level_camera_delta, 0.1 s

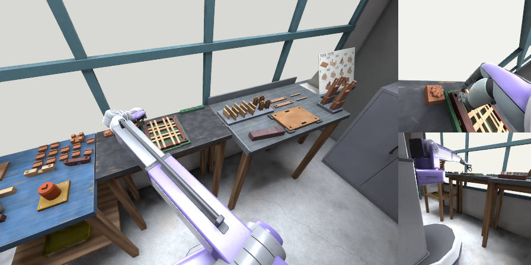R -335 605 748, 13 93 33, 34 -36 87, 0, tips 15 39 121, 15 64 122, 7 32 71, -8 28 64, -17 31 57. Base. Camera 1487, 0 68 73, 100 0 0

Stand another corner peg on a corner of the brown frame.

R500501500500500500500t501508497i502492499m500500500r500500499l501500501 B500500500
